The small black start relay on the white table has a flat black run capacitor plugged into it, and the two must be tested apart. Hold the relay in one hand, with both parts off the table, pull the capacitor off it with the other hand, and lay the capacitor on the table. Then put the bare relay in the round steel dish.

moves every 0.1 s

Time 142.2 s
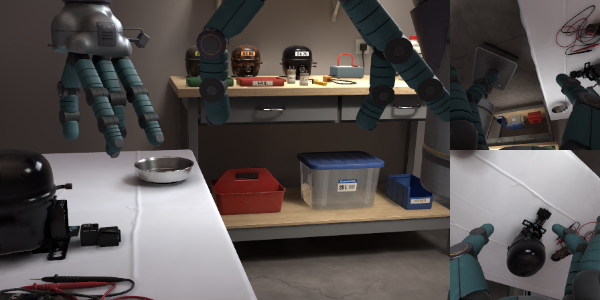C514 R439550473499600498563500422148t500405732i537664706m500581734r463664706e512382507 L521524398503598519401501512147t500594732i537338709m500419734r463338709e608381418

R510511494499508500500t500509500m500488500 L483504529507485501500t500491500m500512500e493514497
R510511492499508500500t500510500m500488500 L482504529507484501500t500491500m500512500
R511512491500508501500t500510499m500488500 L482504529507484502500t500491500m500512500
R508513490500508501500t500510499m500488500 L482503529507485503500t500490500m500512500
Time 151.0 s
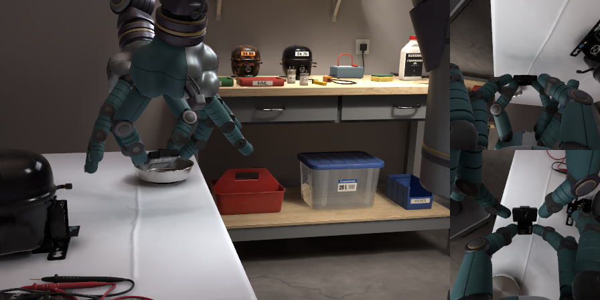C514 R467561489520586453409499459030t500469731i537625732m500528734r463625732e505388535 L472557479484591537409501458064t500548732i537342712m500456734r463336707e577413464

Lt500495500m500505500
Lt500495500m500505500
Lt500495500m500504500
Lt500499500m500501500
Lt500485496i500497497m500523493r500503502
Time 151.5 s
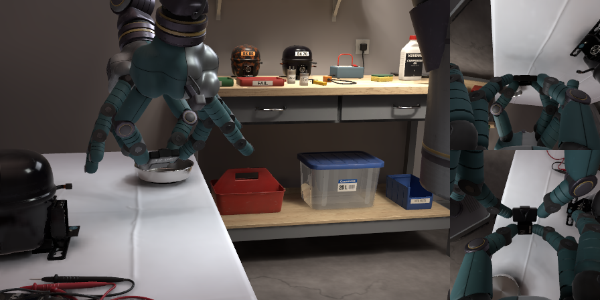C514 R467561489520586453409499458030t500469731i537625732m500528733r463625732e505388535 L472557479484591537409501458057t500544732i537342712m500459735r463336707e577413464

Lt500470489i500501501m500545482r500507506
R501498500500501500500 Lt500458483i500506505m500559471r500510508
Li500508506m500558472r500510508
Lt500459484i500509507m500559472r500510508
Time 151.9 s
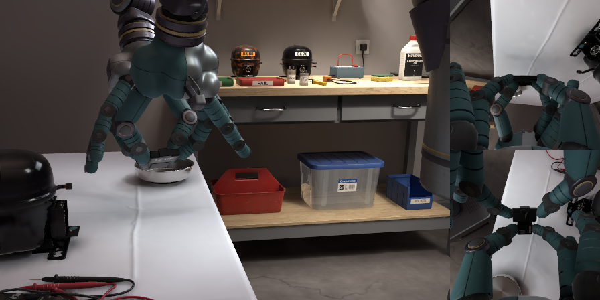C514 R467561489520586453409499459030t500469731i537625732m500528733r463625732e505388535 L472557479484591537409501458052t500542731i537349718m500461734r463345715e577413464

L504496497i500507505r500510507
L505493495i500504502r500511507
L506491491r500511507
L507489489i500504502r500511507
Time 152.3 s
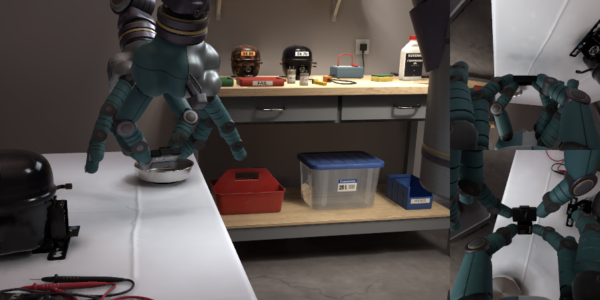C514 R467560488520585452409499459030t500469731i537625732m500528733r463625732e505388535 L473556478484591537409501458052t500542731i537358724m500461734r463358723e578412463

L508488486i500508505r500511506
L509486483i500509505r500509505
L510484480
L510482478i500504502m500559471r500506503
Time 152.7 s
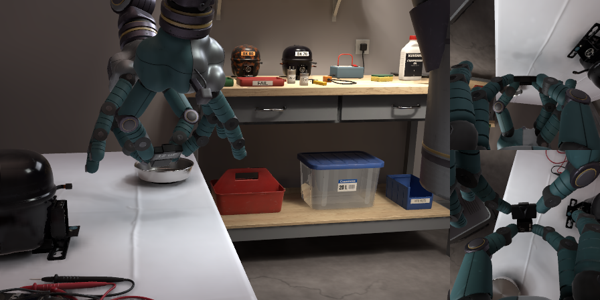C514 R467560487520585452409499459030t500469731i537625732m500528733r463625732e505388535 L475553474483591537410501457052t500542731i537367729m500461734r463369730e579408461

L509484481i500504502
Rt500528487m500467482 L508489489
L505493493i500504501r500503501
Rt500493506i500540474m500515511r500540474
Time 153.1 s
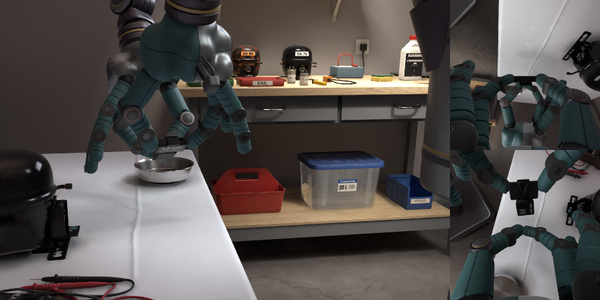C514 R467561489520586453409499459000t500483727i537625732m500504725r463625732e505388535 L478549468483591537410501457052t500542731i537371731m500461734r463374732e581404457

Rt500494505m500513510 Li500503501
Rt500497504i500532478m500511509r500532478 Li500504502r500501500
Rt500501502m500502503
Rt500504500m500496500
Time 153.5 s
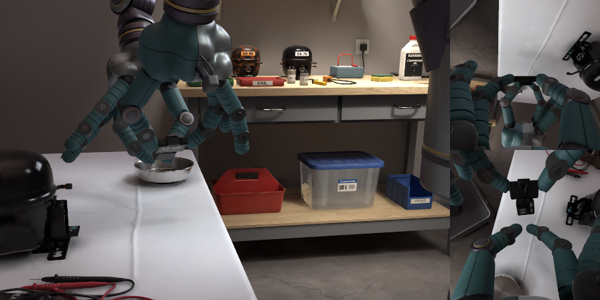C514 R466561489520586453409499459009t500478732i537664707m500515735r463664707e505388535 L478549468484591537409501458052t500542731i537375732m500461734r463376732e581404458

Rt500505500m500494500
Rt500501500m500504500
R502498499t500493500m500511500
R502497498t500487500m500517500
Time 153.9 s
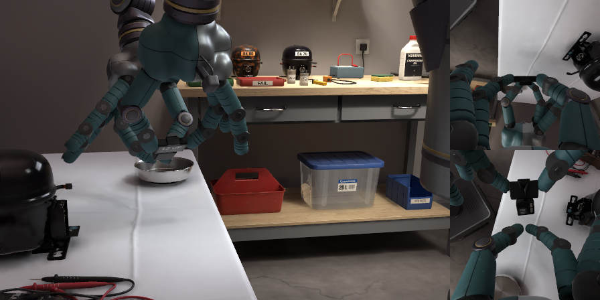C514 R467561489520586453409499459007t500481732i537663708m500516734r463663708e505388535 L478549468484591537409501458052t500542731i537376733m500461734r463376732e581404458

R502496497500499500500t500483500m500518500
R503495496t500481500m500519500
R503495494499499500500
R503495493499498500500
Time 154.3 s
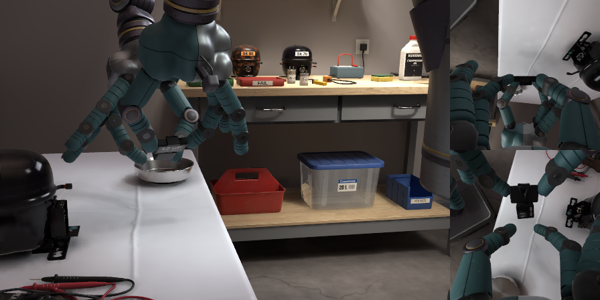C514 R467560487521586453409499458048t500461732i537663708m500537734r463663708e505387534 L478549468484591537409501458052t500542731i537376733m500461734r463376732e581404458

R503494493
R504494492499498500500
R505493492499498500500
R505493491499498500500
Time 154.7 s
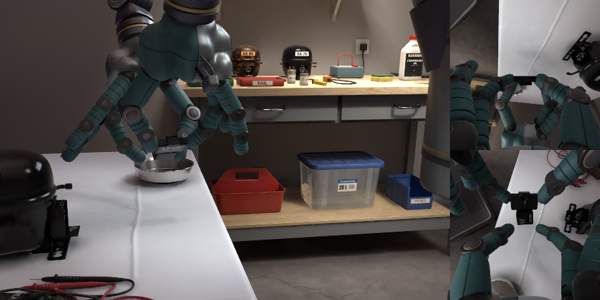C514 R468558483522585452410498456054t500458732i537663708m500540734r463663708e506387533 L478549468484591537409501458052t500542731i537376733m500461734r463376732e581404458

R505492491499498500500
R505492492
R505492493500499499500
R505492493
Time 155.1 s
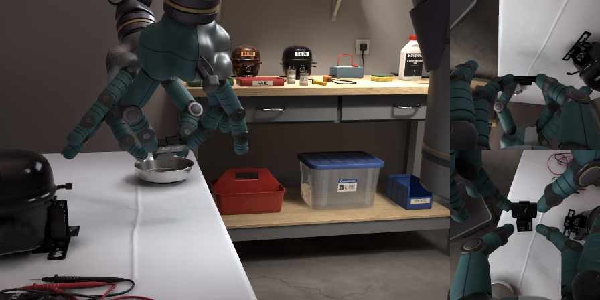C514 R470555480524585452411499454054t500458732i537663708m500540734r463663708e507385531 L478549468484591537409501458052t500542731i537376733m500461734r463376732e581404458

R504493494
R504495496
R503496498
hold
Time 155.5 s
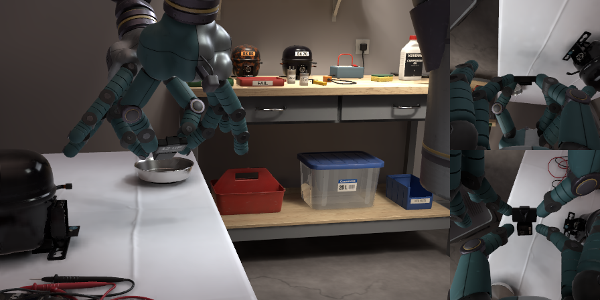C514 R471554478524585452412499453054t500458732i537663708m500540734r463663708e507384530 L478549468484591537409501458052t500542731i537376733m500461734r463376732e581404458

hold
hold
Rt500505500m500496500
R502498500m500495500
Rt500505500
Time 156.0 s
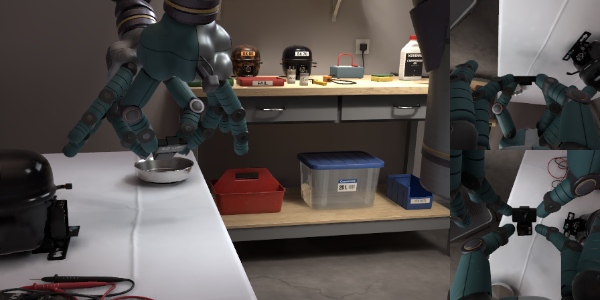C514 R471554478524585452412499453048t500461732i537663708m500537734r463663708e507384530 L478549468484591537409501458052t500542731i537376733m500461734r463376732e581404458

Rt500505500m500495500
Rt500505500m500495500
Rt500505500m500495500
Rt500505500m500495500
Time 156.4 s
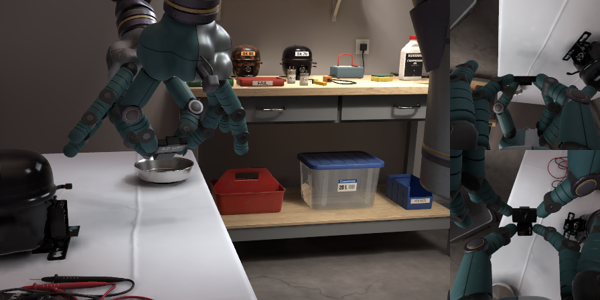C514 R471554478524585452412499453037t500466732i537663708m500531734r463663708e507384530 L478549468484591537409501458052t500542731i537376733m500461734r463376732e581404458

Rt500501500m500495500
Rt500504499i500501499m500494498r500501499
Rt500519493i500497502m500471489r500497502
Rt500534485i500493506m500452475r500493506
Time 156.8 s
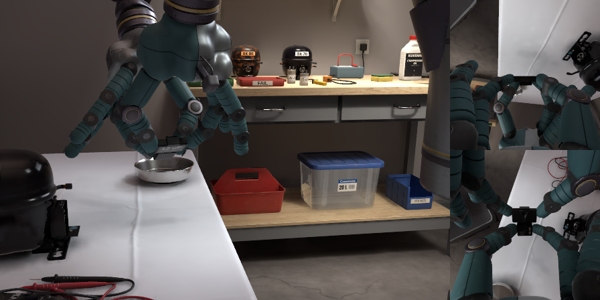C514 R471554478524585452412499453032t500468732i537659712m500528734r463659712e507384530 L478549468484591537409501458052t500542731i537376733m500461734r463376732e581404458

Rt500540481i500489509m500443468r500489509
Ri500491507m500444469r500491507
Rt500539482i500492506m500443469r500492506
Ri500495504r500495504
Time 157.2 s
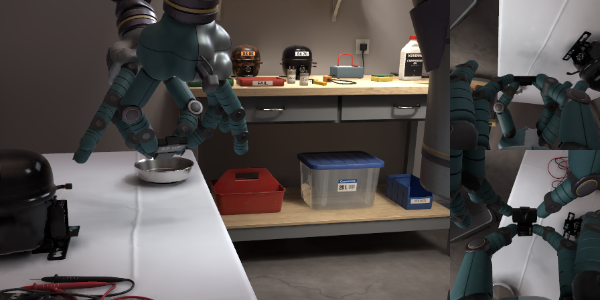C514 R471554478524585452412499453030t500469731i537644723m500528734r463644723e507384530 L478549468484591537410502457052t500542731i537376733m500461734r463376732e581404458

Ri500497502r500497502
hold
Ri500498501r500498501
hold
Ri500497502r500497502
Ri500496503r500496503
hold
Ri500499500r500499500
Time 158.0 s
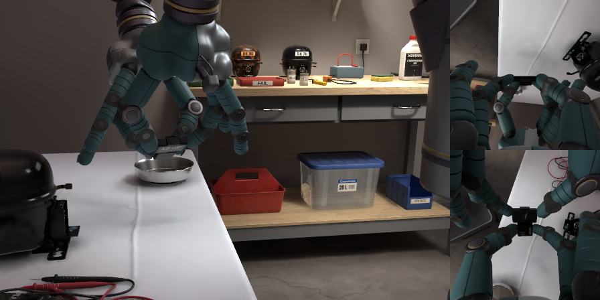C514 R471554478524585452412499453030t500469731i537639726m500528734r463639726e507384531 L478549468484591537410502457052t500542731i537376733m500461734r463376732e581404457

Ri500503498r500503498
hold
Ri500498501r500498501
Ri500498501r500498501
Lt500475492m500538486
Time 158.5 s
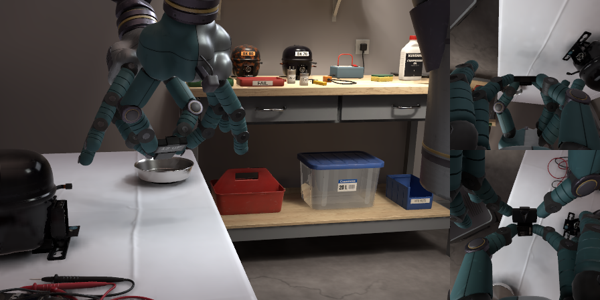C514 R471554478524585452412499453030t500469731i537638726m500528734r463638726e507384531 L478549468484591537410502457052t500542731i537376733m500461734r463376732e581404458

Ri500498501m500443468r500498501 Lt500496499m500507499
Lt500501500m500499500
Lt500501500m500499500
Ri500497502r500497502 Lt500501500m500499500
Lt500502500m500499500
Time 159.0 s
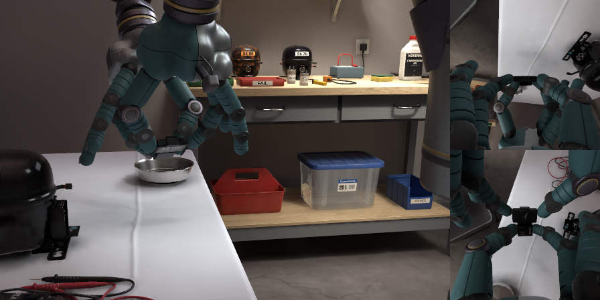C514 R471554478524585452412499453030t500469731i537636727m500528734r463636727e507384530 L478549468484591537409502458058t500545731i537376733m500459735r463376732e581404458

Lt500505500i500487493m500495500r500487493
Ri500500499r500500499 Lt500506500i500478488m500494500r500474486
Li500478487m500496500r500473485
Ri500500499r500500499 Lt500501501i500479486r500475483
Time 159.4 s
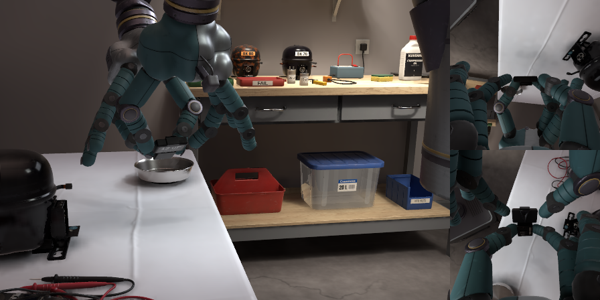C514 R471554478524585452412499453030t500469731i537634728m500528734r463634728e507384530 L478549468484591537409501458068t500550731i537357723m500453735r463354721e581404458

Ri500495502r500495502 Li500482487r500484488
Ri500493503r500493503 Li500486489r500489491
Ri500493503r500493503 Lt500499500i500490492
Ri500494503r500494503 L501499502r500498498
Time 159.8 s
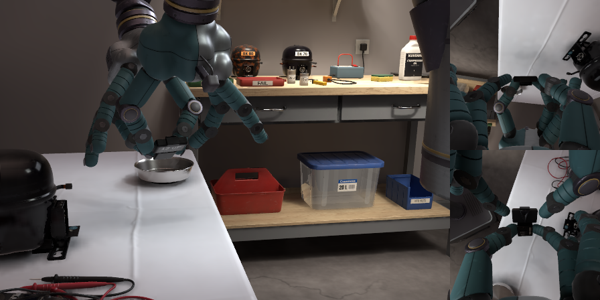C514 R471554478524585452412499453030t500469731i537628730m500528734r463628730e507384530 L478549468484591537409501458068t500549732i537339709m500453735r463338708e581404458

L501500503
L500501504r500497497
L500500503
hold
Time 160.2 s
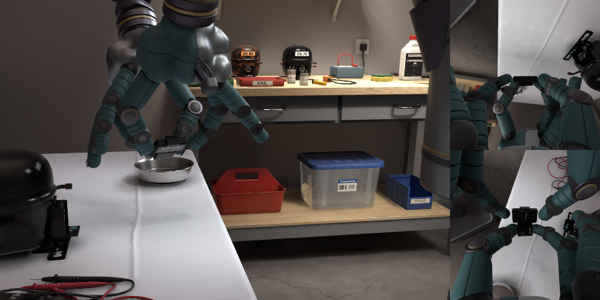C514 R471554478524585452412499453030t500469731i537625732m500528734r463625732e507384530 L477550469484591537409502458067t500549732i537336707m500453735r463339709e580405458

Lr500496496
hold
hold
Lt500495500m500505500r500497497
hold
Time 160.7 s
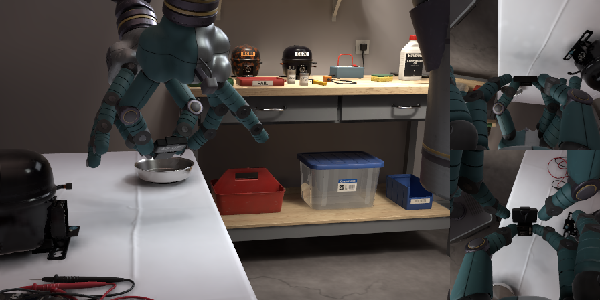C514 R471554478524585452412499453030t500469731i537625732m500528734r463625732e507384530 L477550469484591537409501458063t500547732i537336707m500455735r463340710e580405458

Lt500495500m500505500
Lt500495500m500505500
Lt500500499m500505500
Lt500496499m500506499
Lt500480494i500506506m500529490r500499499
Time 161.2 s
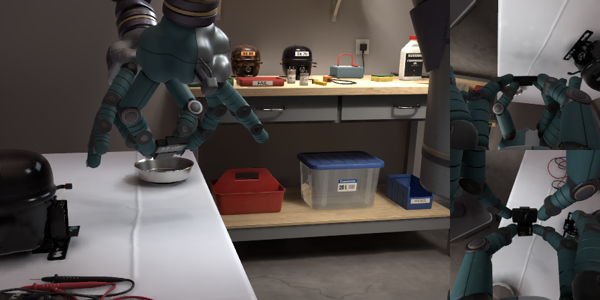C514 R471554478524585452412499453030t500469731i537625732m500528734r463625732e507384530 L477550469484591537409501458056t500545732i537336707m500460735r463340711e580405458

Lt500464488i500510508m500549479r500504503
Lt500457483i500510508m500559471r500509507
Lt500459484i500510508m500558472r500510508
Lt500458484i500510507m500559472r500507505
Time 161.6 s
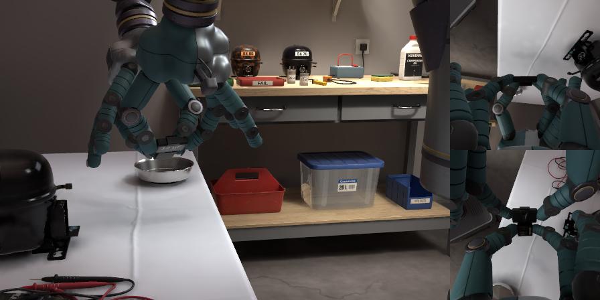C514 R471554478524584452412499453030t500469731i537625732m500528734r463625732e507384530 L477550469484591537409501457052t500542731i537348717m500461734r463354721e580405458

Lt500459484i500511507m500559471r500504502
Li500511507r500503502
Li500511507
Li500511506
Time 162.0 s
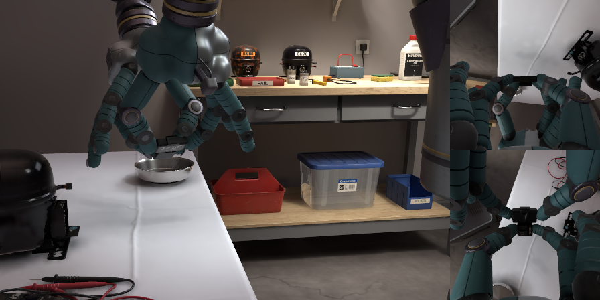C514 R471554478524584452412499453030t500469731i537625732m500528734r463625732e507384531 L477550469484591537409501457052t500542731i537362726m500461734r463361726e580405458

Li500511506
Li500509505r500497498
Li500509504
hold
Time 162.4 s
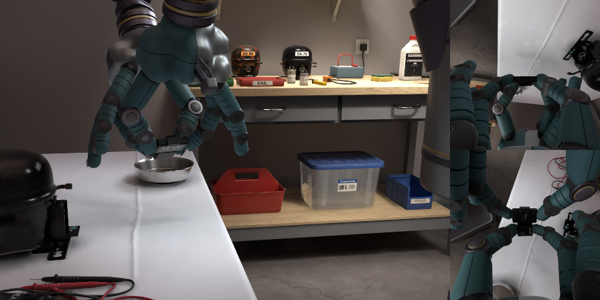C514 R471554478524584452412499453030t500469731i537625732m500528734r463625732e507384530 L477550469484591537410501457052t500542731i537374732m500461734r463360726e580405458

hold
L502497499
L503496498
L504494496
L505494495
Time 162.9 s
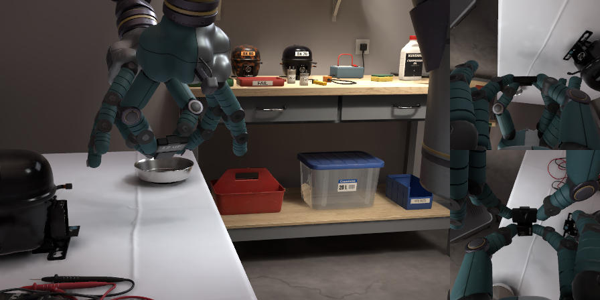C514 R471554477524584452412499453030t500469731i537625732m500528734r463625732e507383530 L477550468484591537410501457052t500542731i537376732m500461734r463360726e580405458

L505493494
L505493493
L506492492
L506491491
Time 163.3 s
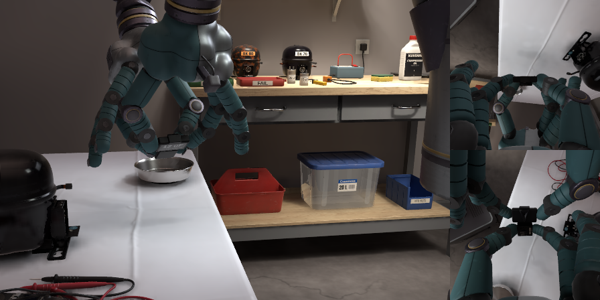C514 R472553476525584452412499453030t500469731i537625732m500528734r463625732e508383530 L478549467484591537410501457052t500542731i537376732m500461734r463360726e581404457

L506491491
L504493496
hold
hold
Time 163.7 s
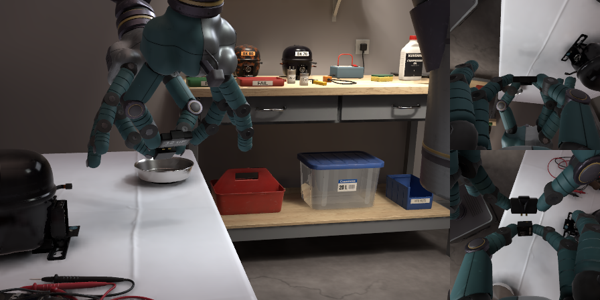C514 R471554478524584452412499453030t500469731i537625732m500528734r463625732e507384530 L479547465484591537409501457052t500542731i537376732m500461734r463360726e582402456

L501498500
hold
R501498504501500501500t500535485i500498500m500447472r500498500 L502500500t500463486i500501500m500555475r500498499
R500500514503500502500t500531487i500496501m500453477r500496501 L502507500t500467489i500503501m500549480r500500499
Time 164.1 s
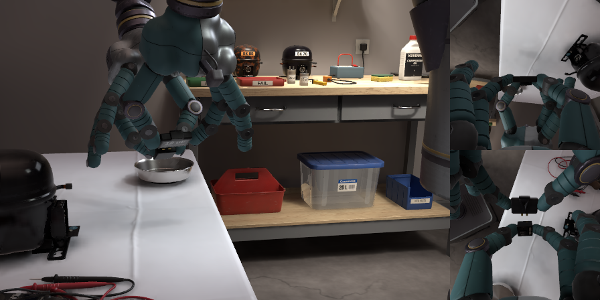C514 R471554478524585453412499453030t500469731i537624733m500528734r463624733e508383530 L479547465484591537409501458052t500542731i537377732m500461734r463360726e582402456

R498503526505501503500t500526490i500495502m500460482r500495502 L502515499499500499500t500472491i500504502m500541484r500501500
R497505537507501504500t500521493i500496502m500467487r500496502 L502525499498500499500t500478493i500504502m500534488r500502501
R497507544509501505500t500516495i500498501m500474490r500498501 L502534499497500499500t500483496i500502501m500527492r500508504
R496507548511502506500t500514496i500501499m500478492r500501499 L503544498497501499500t500485496i500499500m500523493r500507504
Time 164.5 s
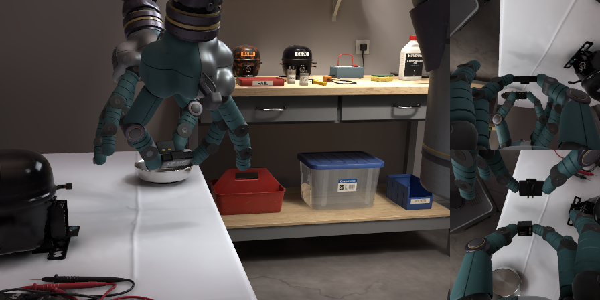C514 R469557493518590461411498455031t500469731i537619734m500528734r463619734e509380532 L480558464486593535409503458053t500542731i537381734m500461734r463363727e579411457

R496508549512501506500t500513496i500503499m500480492r500503499 L503547497496501498500t500486497i500497499m500521494r500505502
R495508549512501506500t500512496i500504498m500481493r500504498 L503545497496500499500t500487497m500520494r500504502
R495508549512501505500m500482494 L502538498497499500500i500498499m500519495r500503501
R495508550512501505500t500511497i500502499r500502499 L503530498497500500500t500488497i500498499r500504502
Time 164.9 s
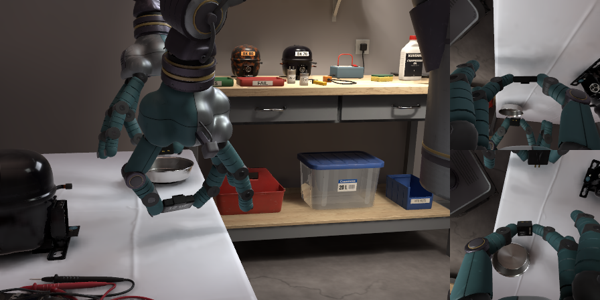C514 R466562515509597476410498456032t500468731i537622733m500529734r463622733e511378533 L480578462490594532409504459054t500543732i537378733m500461734r463370730e575428459

R496509550512501505500m500483494e497505489 L503521499m500518495
R496510549512501506500e496507490 L502513500r500503501
R496509547511501506500t500511497e495509492 L501507499499499501500m500517495
R497508543510501505500m500484495e495511493 L502504500r500502500
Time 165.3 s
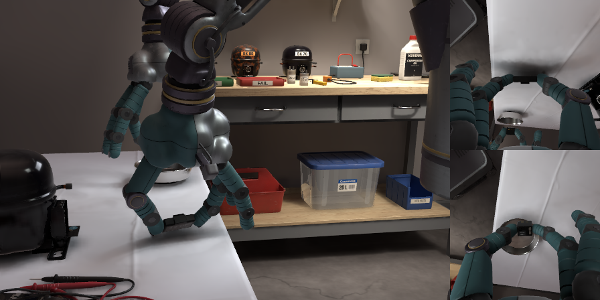C514 R464567537501600491409497458032t500468732i537624732m500529734r463624732e510379533 L480586462491595530409504459054t500543732i537377733m500460734r463374732e575435459

R497507536508501504500 L502502500t500489497r500502500
R498506527506501503500 L502501500t500489498
R499503518505500502500
R500501509
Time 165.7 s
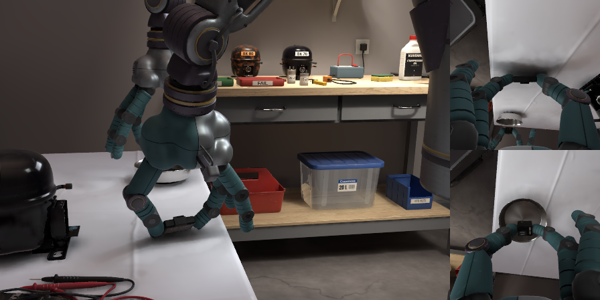C514 R462570549497600499409497459033t500468732i537624732m500529734r463624732e509381533 L480586462490595529409503459054t500542731i537377733m500460734r463376732e575434459

hold
hold
hold
hold
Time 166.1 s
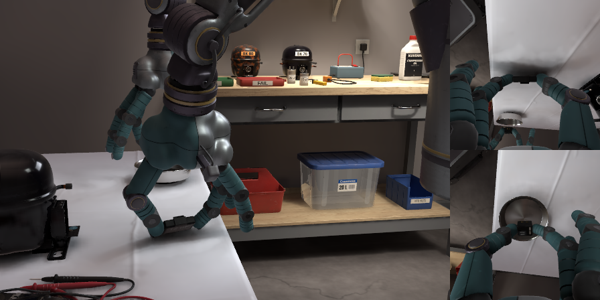C514 R462570550497600500409497458033t500468732i537624732m500529734r463624732e509381533 L480586462490595529409503459054t500542731i537377733m500460734r463376732e575434459

hold
R501498499
hold
hold
hold
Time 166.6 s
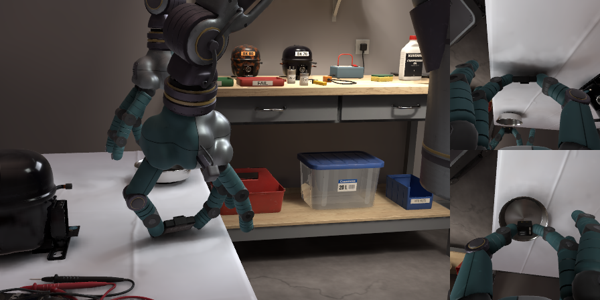C514 R462570550497600500409497458033t500468732i537624732m500529734r463624732e509381532 L480586462490595529409503459054t500542731i537377733m500460734r463376732e575434459

Lt500494499m500511498
R501498500 L502500500t500499500m500502500
L502499500t500501500m500499500
R501500500 L502498500t500502500m500499500
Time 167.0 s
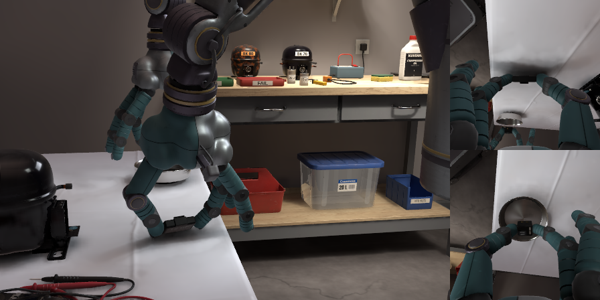C514 R462571550497600500409497458033t500468732i537624732m500529734r463624732e509381532 L480586462490595529409503459057t500543732i537377733m500457735r463376732e575434459

R501502500 L502494500t500503500m500499500
R500503501 L502488500t500503500m500499499
R500505501 L502479500t500508500i500486493m500493499r500487494
R501507501 L502472499t500513500i500478488m500488499r500478488
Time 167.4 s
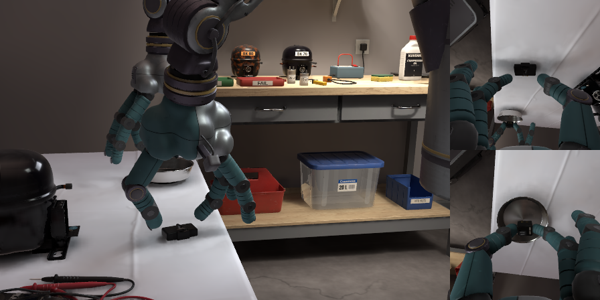C514 R462573550497600500409497458033t500468732i537624732m500529734r463624732e508383532 L480580462490595529409503458066t500548732i537370730m500454734r463370729e575430459

R502508501 L503464496t500517500i500478488m500484500r500478488
R502508501 L506459492i500479486r500479486
R502508500 L508458487i500482487r500483488
R502508500 L509460483i500484488r500485489
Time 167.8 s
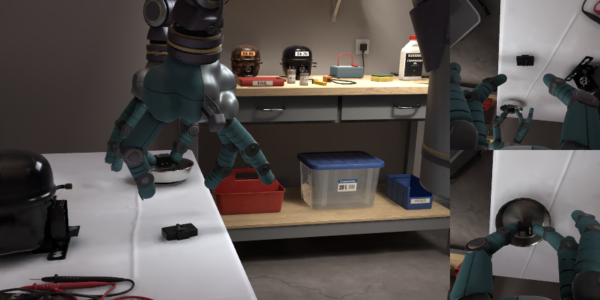C514 R462578550497600500409498458033t500468732i537624732m500529734r463624732e506387533 L482564458489595529409502458094t500562732i537344713m500440734r463344713e577416459

R501507500 L509465483i500490492r500490492
R501506501 L509470484
R501505501 L508477487i500499499
R501505500 L506482491i500496496r500496496
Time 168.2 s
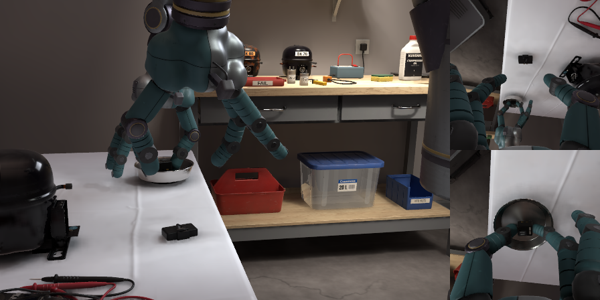C514 R462582550497600501409498458033t500468732i537624732m500529734r463624732e504390534 L485553451489595529409503458094t500563732i537340710m500440734r463341711e581405456

R501504500 L503490496r500494494
R501503500 L502496499r500494494
Lr500494494
R502500500 Li500495495r500496496
hold
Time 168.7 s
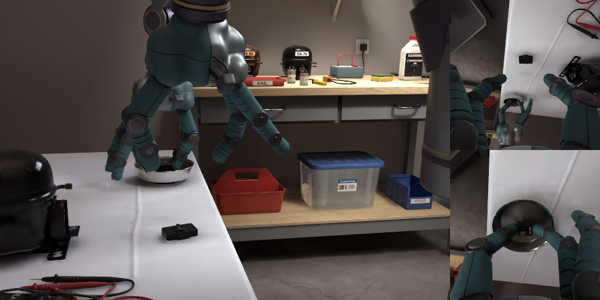C514 R462583550497600500409498458032t500468732i537624732m500529734r463624732e503392534 L486552451490595530409503459095t500563732i537339710m500440734r463341711e581405455

Lr500496496
Rt500507498m500487496 Lr500496496
Rt500502500m500496499 Lr500496496
R501499500t500499500m500501500 Lr500496496
R502498500t500498500m500501500 Lr500496496
R502497500t500498500m500501500 Lr500496496
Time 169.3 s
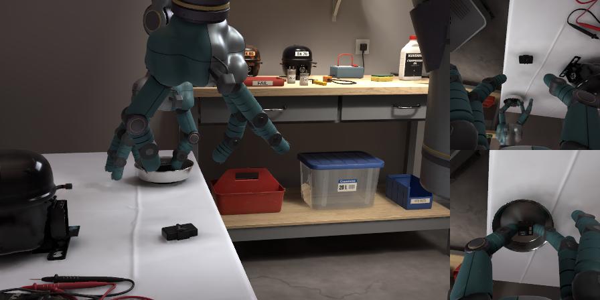C514 R462583550497600500409498458036t500468732i537624732m500531735r463624732e503391534 L486552451490595530409504459095t500563732i537339710m500440734r463344714e581405455

R502493500t500497500m500501500 Lr500496496
R502488500t500494500i500507497m500505499r500507497 Lr500496496
R501480500t500491500i500523487m500508499r500523487 Lr500496496
R501473500t500493500i500527485r500527485 Lr500494495
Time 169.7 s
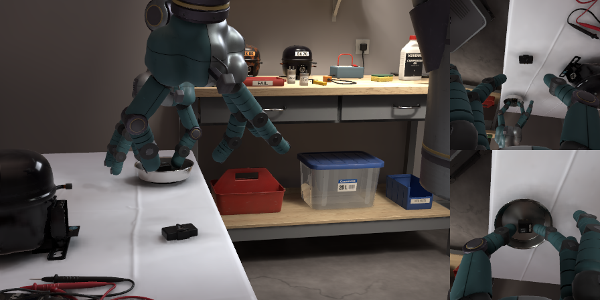C514 R462579550496600500409497458045t500462732i537631729m500535734r463631729e505388534 L486552451490595530409504459095t500563732i537339710m500440734r463347716e581405455

R501464500i500526484r500526484
R501459501i500519486r500519486
R501456500i500512490r500512490e515475485 Lr500494494
R502458500i500508493r500508493 Lr500494494
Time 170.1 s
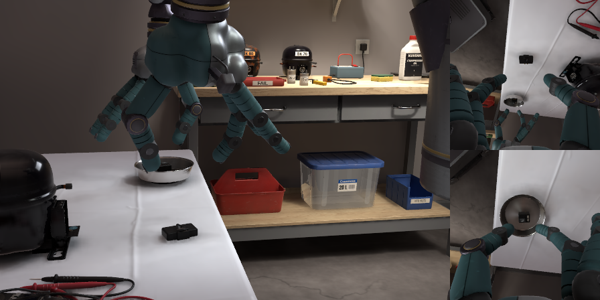C514 R462562550496600500409496458054t500458732i537659711m500540734r463659711e513375532 L486552451491595530409504459095t500563732i537339710m500440734r463344714e581405455

R501461500 L501498500
R501466500 Lr500491492
R500473501i500501499
R501480501 Lr500491492
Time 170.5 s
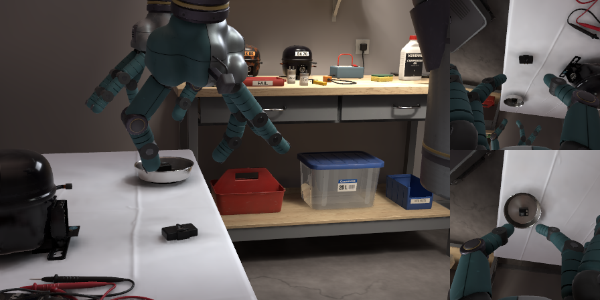C514 R462548550496600500409496458054t500458732i537664707m500540734r463664707e520365530 L486552451491595530409504459095t500563732i537339710m500440734r463343713e581405455

R501489500 Lr500496496
Lr500494494
hold
Lr500496496
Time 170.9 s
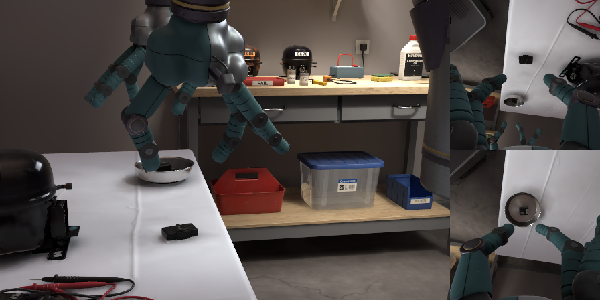C514 R462546550497600500409497458054t500458732i537664706m500540734r463664707e521364529 L485552451490595530409504459095t500563732i537339710m500440734r463343713e581405455

hold
hold
R502498501 Lr500491492
R502498502
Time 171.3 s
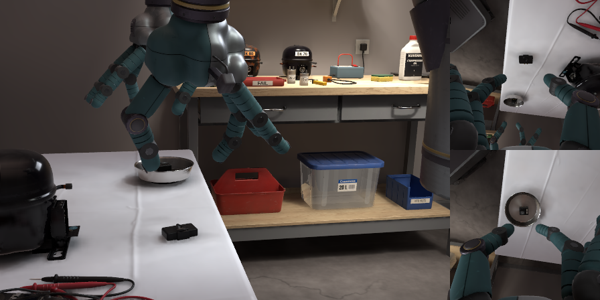C514 R462546550497600500409497458054t500458732i537664706m500540734r463664707e521364529 L486552451490595530409504459095t500563732i537339710m500440734r463345714e581405455

hold
hold
Lr500494495
hold
